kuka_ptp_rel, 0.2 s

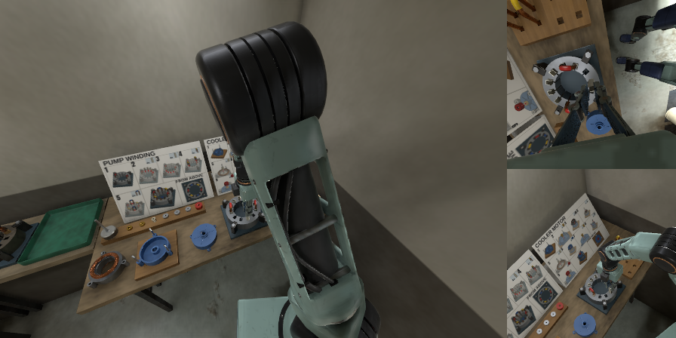R joints -46 25 -31 122 21 38 72, 408 135 105, 0 0 -100, -94 -33 0, 13. Torso joints 424. Base. Camera 3 131 695, 74 -4 -67, -5 -100 0

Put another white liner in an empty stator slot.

PTP_REL {A1 0.33, A2 0.54, A3 0.41, A4 0.16, A5 0.51, A6 -0.66, A7 -0.39}
GRIP(6.6)
